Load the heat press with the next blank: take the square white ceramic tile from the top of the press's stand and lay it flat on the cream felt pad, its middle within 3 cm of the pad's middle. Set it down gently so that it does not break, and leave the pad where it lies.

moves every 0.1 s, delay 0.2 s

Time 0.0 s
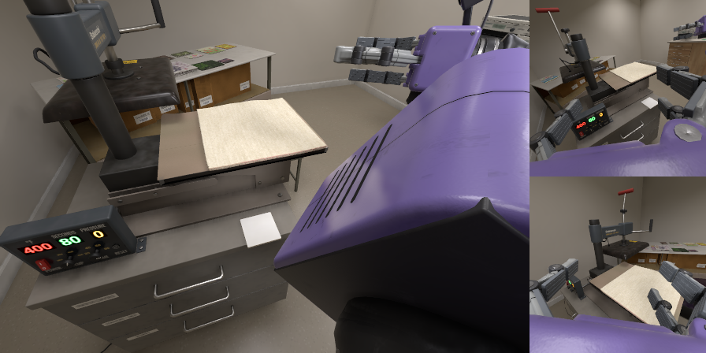C542 R534527360414507551551525582128e620564262 L418538256521514597598494480128e429518116

hold
R499506500500500498500
R498516501500499495500
R496530501499498490500
R494542501498497486500
R492549500498495484500
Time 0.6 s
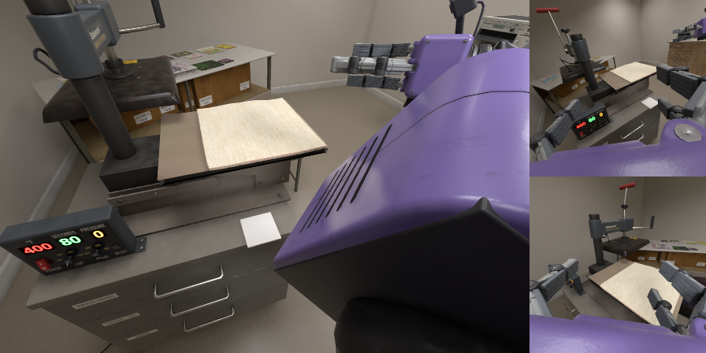C542 R534532360414511550551523583128e620564262 L418538256521514597598494480128e429518116

R491553500498494483500
R490555499497494482500
R490555497497493482500
R490555495497492482500
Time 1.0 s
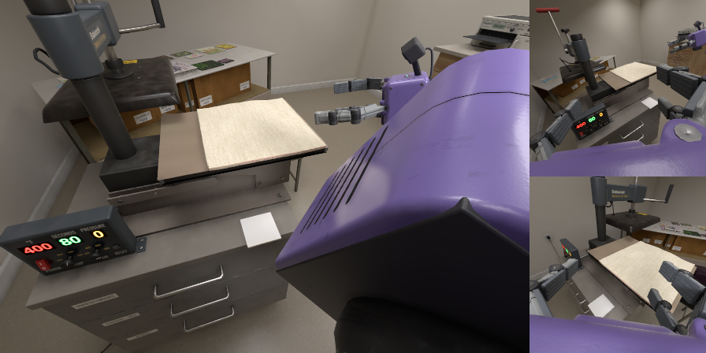C542 R530554360416533543549513586128e620562264 L418538256521514597598494480128e429518116

R489554494497491483500
R487553493497491483500
R485552493498491484500
R483551492499490484500
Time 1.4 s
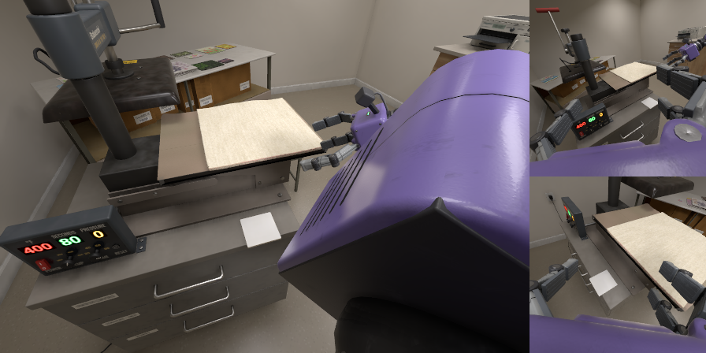C542 R525578358422555530540506592128e622557270 L418538256521514597598494480128e429518116

R481551492500489484500
R478549492502489485500
R476547492504488486500
R477543493504488485500
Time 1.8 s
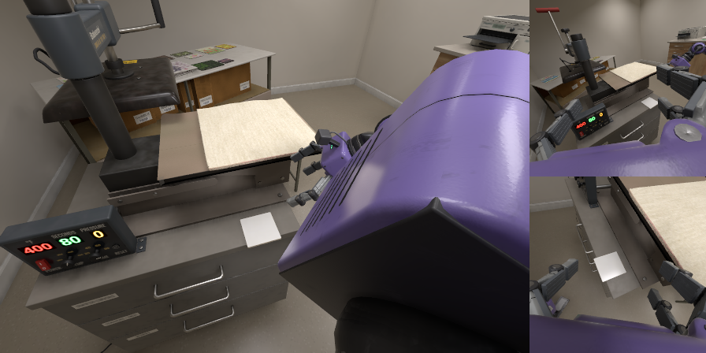C542 R517601355433572519525498597128e622554285 L418538256521514597598494480128e429518116

R478539494505489485500
R481534496505490485500
R484529498505491484500
R486525500505491484500
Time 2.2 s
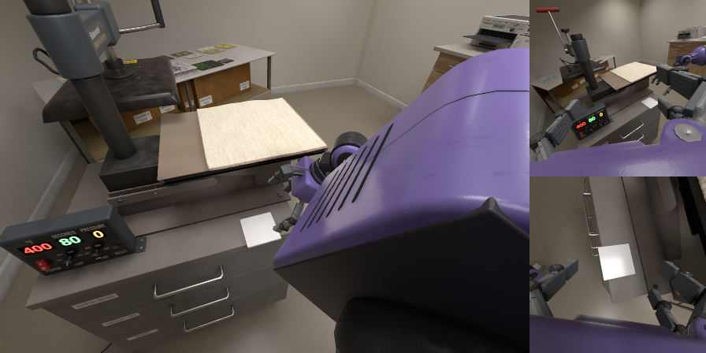C542 R507619351447584513506488599128e616555305 L418538256521514597598494480128e429518116

R487523502505491484500
R488520503505492484500
R490517503505493483500
R492515503505493484500
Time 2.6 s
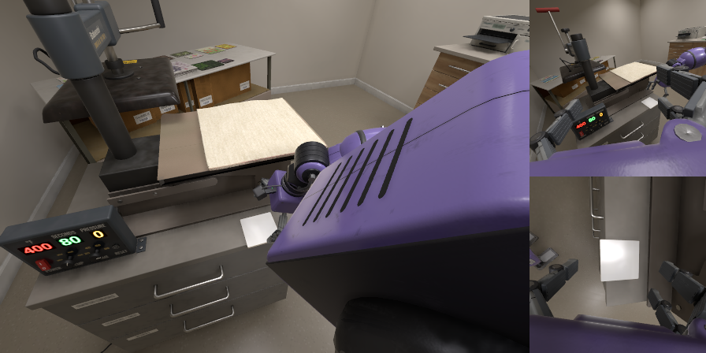C542 R501630352467593514489481598128e604556325 L418538256521514597598494480128e429518116

R492513503504493485500
R494509503503495488500
R497505503502497492500
R499503501501498495500
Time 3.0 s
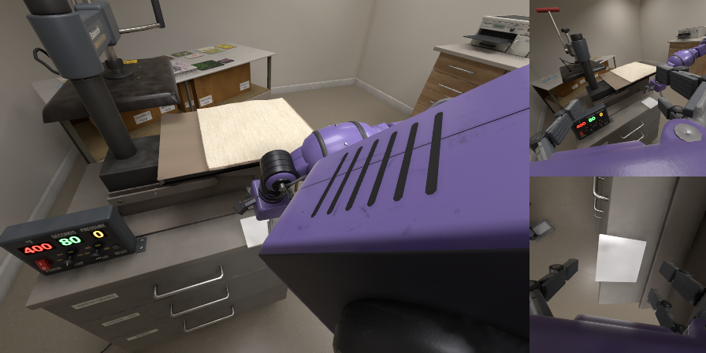C542 R497637353488597519475478594128e587553343 L418538256521514597598494480128e429518116

hold
hold
R499501500499500500490
R499504502497500499500
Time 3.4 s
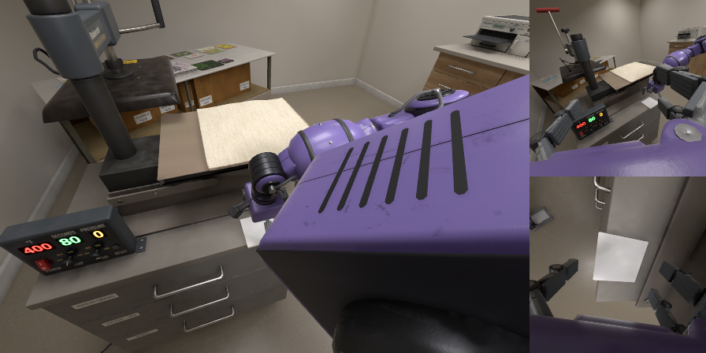C542 R497638354494598520471479593128e580551348 L418538256521514597598494480128e429518116

R498509503494500499500
R497514505491499498500
R497516506490499497500
R497517506490500497500
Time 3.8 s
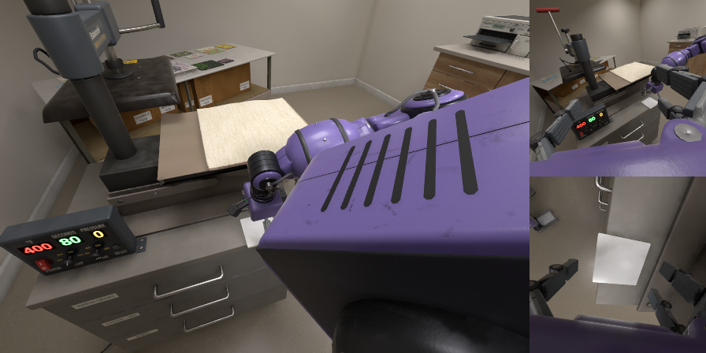C542 R496641355495599514471485594126e579552349 L418538256521514597598494480128e429518116

R497517505491500497500
R498515503
R499512501
R500507500500500500500
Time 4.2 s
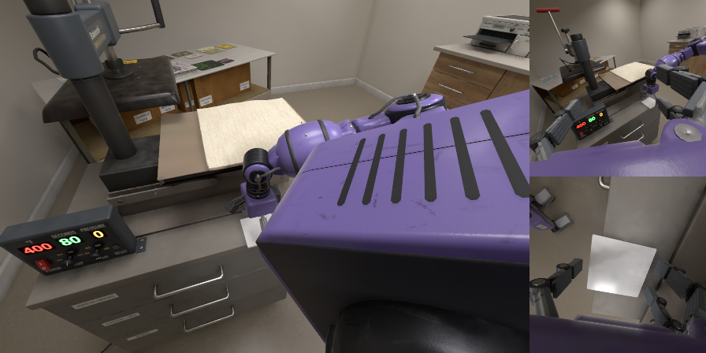C542 R495648357500600500469500595118e573554352 L418538256521514597598494480128e429518116

hold
hold
R500500500500500500478
hold
hold
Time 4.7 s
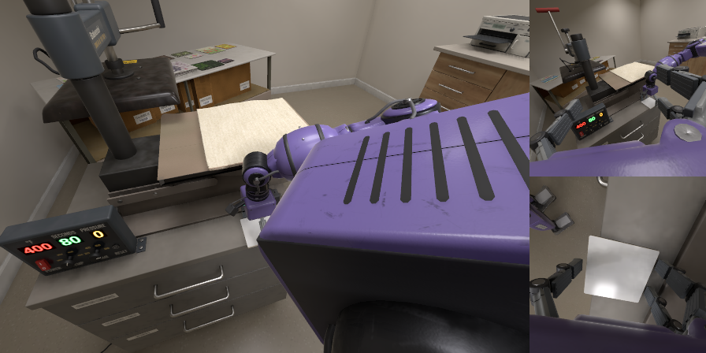C542 R494651357500600499469501595118e572557352 L418538256521514597598494480128e429518116

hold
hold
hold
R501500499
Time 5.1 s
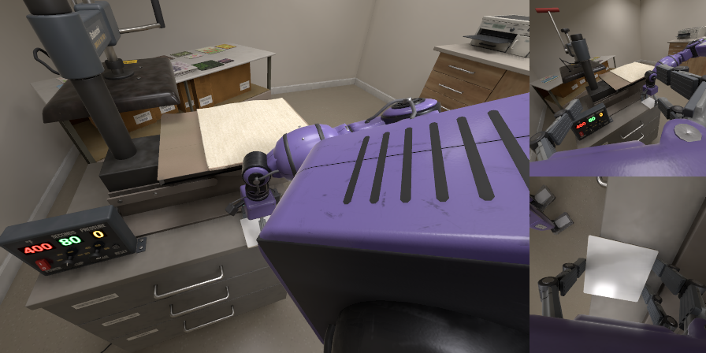C542 R494650358500600500469500595108e572557352 L418538256521514597598494480128e429518116

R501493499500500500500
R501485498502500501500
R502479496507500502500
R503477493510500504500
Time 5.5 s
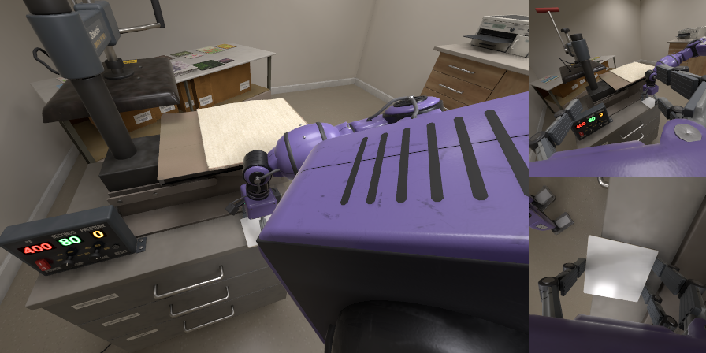C542 R495648357499600500469500595108e573556352 L418538256521514597598494480128e429518116

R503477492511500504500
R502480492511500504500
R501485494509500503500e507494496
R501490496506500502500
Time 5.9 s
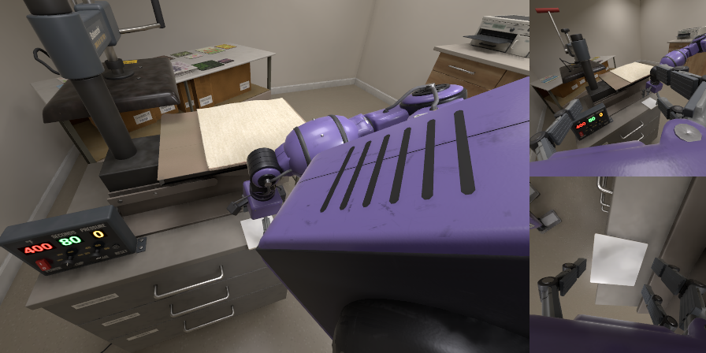C542 R496638354494599515470484594108e578550350 L418538256521514597598494480128e429518116

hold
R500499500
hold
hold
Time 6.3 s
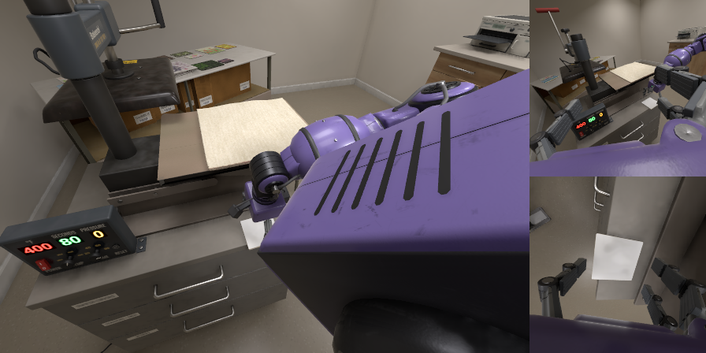C542 R496635353491597522471476593108e581548349 L418538256521514597598494480128e429518116

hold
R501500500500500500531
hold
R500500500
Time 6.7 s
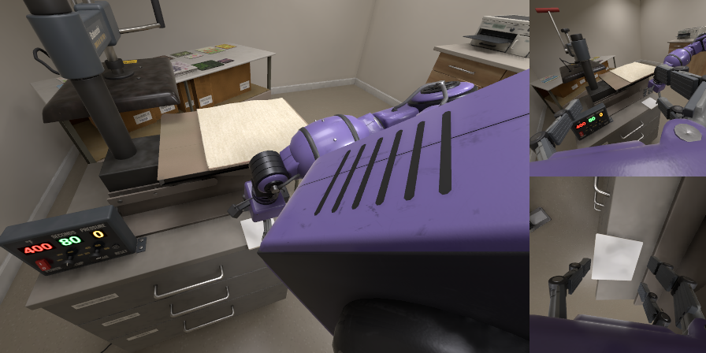C542 R496635353492597522470476593096e581548349 L418538256521514597598494480128e429518116

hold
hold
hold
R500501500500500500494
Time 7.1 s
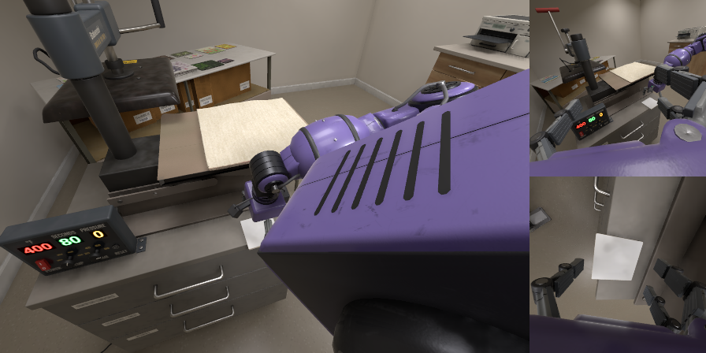C542 R496635353491597522470476593123e581548349 L418538256521514597598494480128e429518116

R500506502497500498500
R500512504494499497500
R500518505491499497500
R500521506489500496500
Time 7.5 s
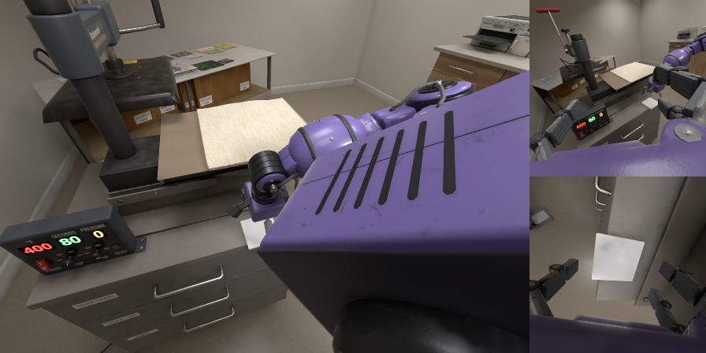C542 R496637354493598519470480593127e580548349 L418538256521514597598494480128e429518116

R500522506489500496500
R500521506490499497500
R501518503494500498500
R500513501498500499500
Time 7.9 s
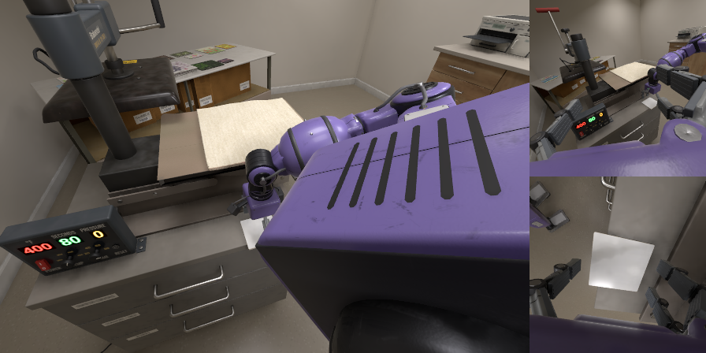C542 R496646356499600504468496595122e575549352 L418538256521514597598494480128e429518116

R500507500
hold
hold
R500500500500500500474
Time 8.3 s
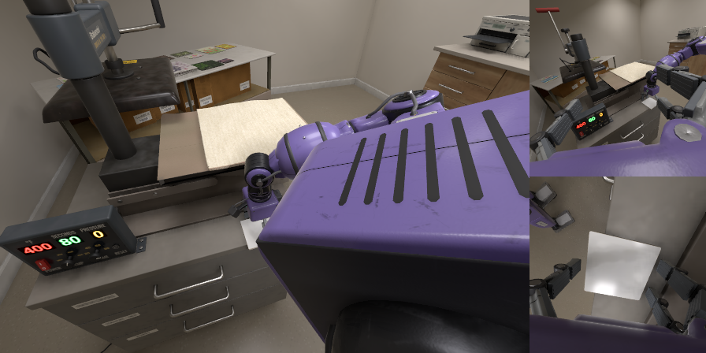C542 R496651357501600500468500595122e572553353 L418538256521514597598494480128e429518116

hold
hold
hold
hold
hold
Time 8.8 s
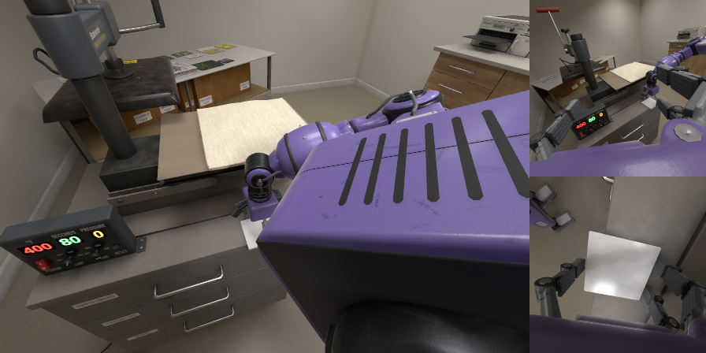C542 R496650357500600500468500595108e572553353 L418538256521514597598494480128e429518116

R500500499
R501493499500500500500
R501485498502500501500
R501479496507500502500
R503477492510500503500
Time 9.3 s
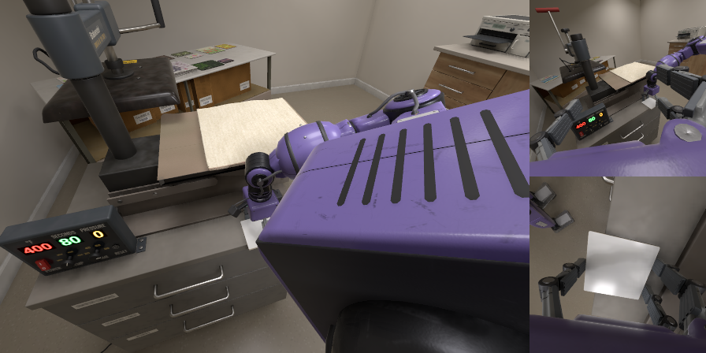C542 R497649356500600500468500595108e573552353 L418538256521514597598494480128e429518116

R503478491511500504500
R503480492511500504500
R502484494509500503500
R501489496506500502500
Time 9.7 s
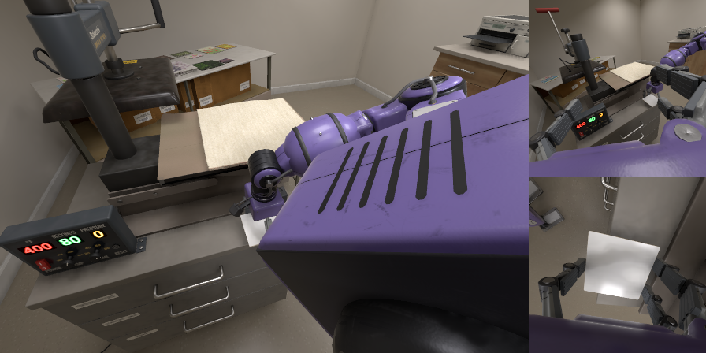C542 R497640354495599513469486594108e578546351 L418538256521514597598494480128e429518116

R500495499
hold
hold
hold
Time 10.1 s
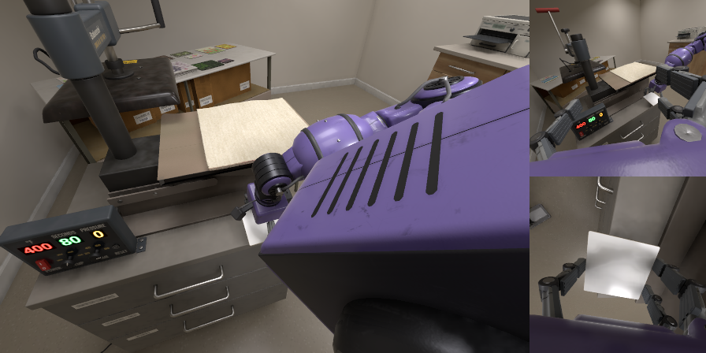C542 R498635352492597523469476592108e581546349 L418538256521514597598494480128e429518116

R502490498
R505480497500500501500
R508468497
R509458496500500501500
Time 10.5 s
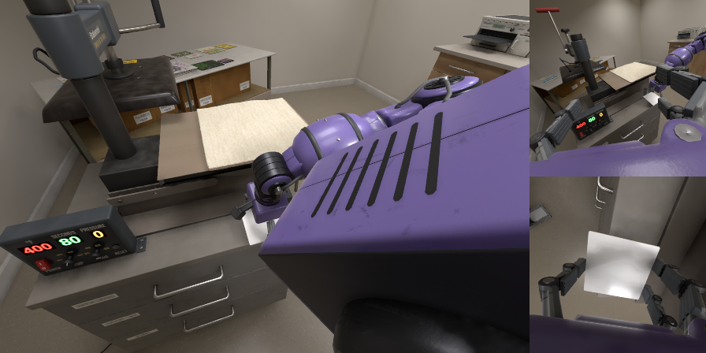C542 R498633352492597523469476592108e582545348 L418538256521514597598494480128e429518116

R510451498500500501500
R510449501501501502500e521492484
R508449507e515490487 Le501497500
R506450514502500501500e508494491
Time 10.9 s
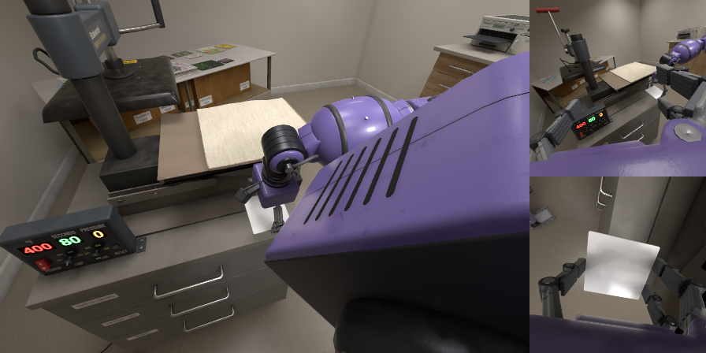C542 R502616350490597523470475592108e592544341 L418538256521514597598494480128e429518116

R503454524503500500500e503497497 Le499503500
R500458532504501500500e497495503
R496466540504501500500e492493508
R493473545505501499500
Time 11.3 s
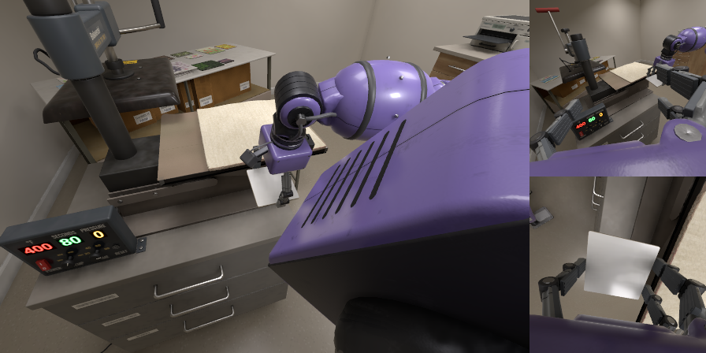C542 R505595356488596525471472591108e596541337 L418538256521514597598494480128e429517116

R491480549506501499500
R490486551506501499500
R489490552506501499500
R488493553506501499500
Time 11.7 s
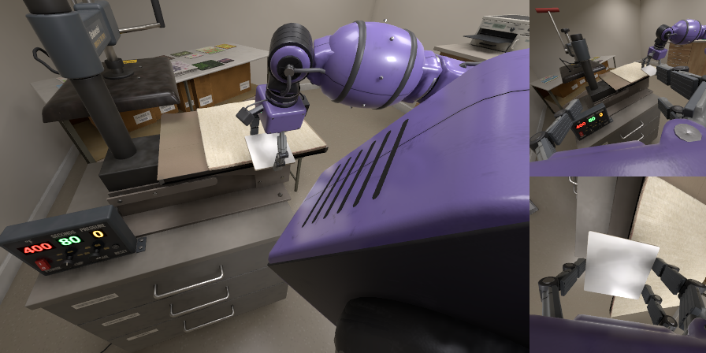C542 R502582375489594531472467590108e591537341 L418538256521514597598494480128e429518116

R488497552503501498500
R489501551499501498500
R489508549495500498500
R489514545490500497500
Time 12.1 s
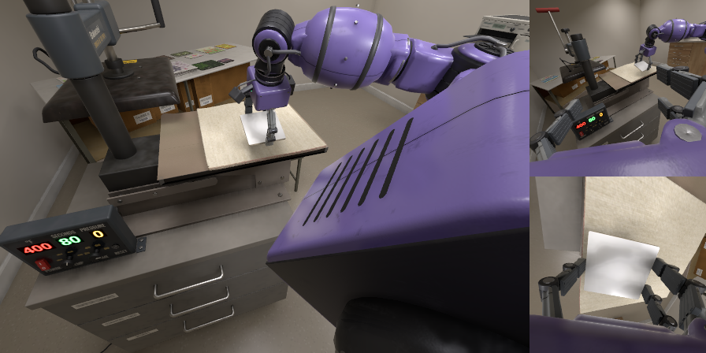C542 R498579398492593536472463589108e582532348 L418538256521514597598494480128e429518116

R491518537487500497500
R492520529486500497500
R495521523486500497500
R496518519487501497500
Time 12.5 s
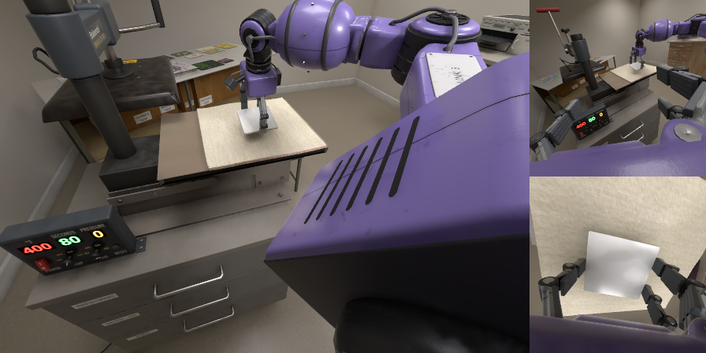C542 R493584416496598521471478593108e565523355 L418538256521514597598494480128e429518116

R497515515491501498500
R497513510495500499500
R499510505
R501507502
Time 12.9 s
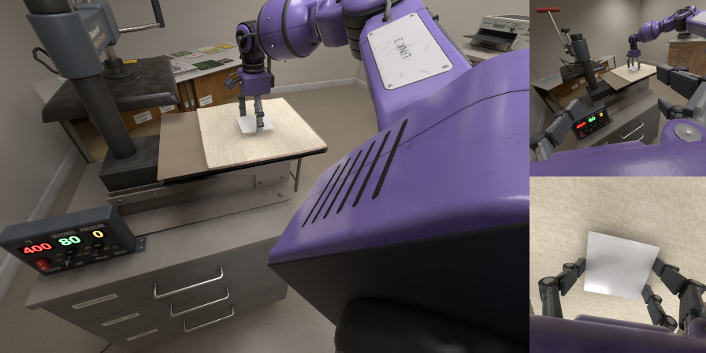C542 R491592425500600502471498596108e542513359 L418538256521514597598494480128e429518116

hold
R501503500
hold
hold
